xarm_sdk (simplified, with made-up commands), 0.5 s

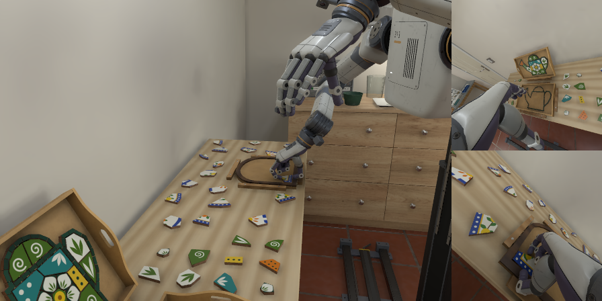R 380 -221 812, 0 0 -100, 100 -9 0, 23, tips 17 20 107, 17 70 109, 6 46 62, -10 43 55, -22 42 50. L 459 337 1203, 0 0 -100, -92 -39 0, 96, tips 15 12 123, 21 -106 124, 4 -106 125, -13 -107 122, -28 -104 102. Base. Camera 625 950 1338, -3 -94 -33, -100 4 -3
right.set_servo_cartesian([379.9, -220.5, 811.5, -179.7, 0.0, 85.0])
right.set_gripper_position(203)
right.move_thumb(16.6, 20.0, 107.4)
right.move_index(17.1, 70.5, 108.6)
right.move_middle(6.1, 45.5, 62.3)
right.move_ring(-10.1, 43.3, 55.4)
right.move_little(-22.0, 42.0, 50.5)
left.set_servo_cartesian([459.2, 337.4, 1203.1, -179.9, 0.1, -67.1])
left.set_gripper_position(850)
left.move_thumb(15.1, 12.0, 123.1)
left.move_index(21.1, -105.7, 124.2)
left.move_middle(4.0, -106.2, 125.3)
left.move_ring(-12.5, -106.9, 121.6)
left.move_little(-28.1, -104.4, 102.2)
base.move(0.0, 0.0, 0.0)

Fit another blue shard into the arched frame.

right.set_servo_cartesian([393.8, -225.3, 823.1, -179.7, 0.0, 86.5])
right.set_gripper_position(151)
right.move_thumb(16.7, 24.9, 105.2)
right.move_index(17.2, 66.1, 106.5)
right.move_middle(6.1, 43.4, 72.3)
right.move_ring(-10.0, 40.2, 64.6)
right.move_little(-21.1, 38.8, 58.3)
left.set_servo_cartesian([459.4, 337.3, 1203.1, -179.9, 0.1, -67.1])
base.move(0.1, 0.2, 0.0)
